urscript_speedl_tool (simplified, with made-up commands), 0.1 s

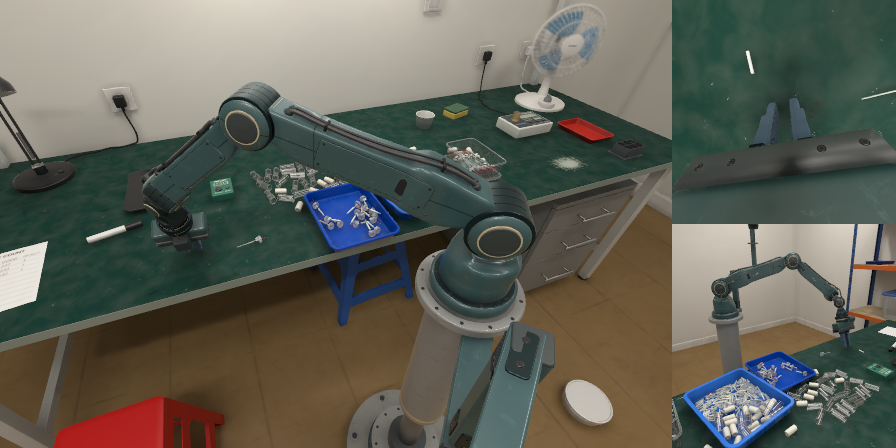R -357 604 595, -9 94 33, 96 0 27, 17. Camera 624, 0 66 75, 100 0 0

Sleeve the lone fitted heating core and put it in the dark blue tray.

speedl(in_tool([0.081, -0.021, -0.075, 0.06, 0.12, 0.03]), a=5)
rq_move(215)
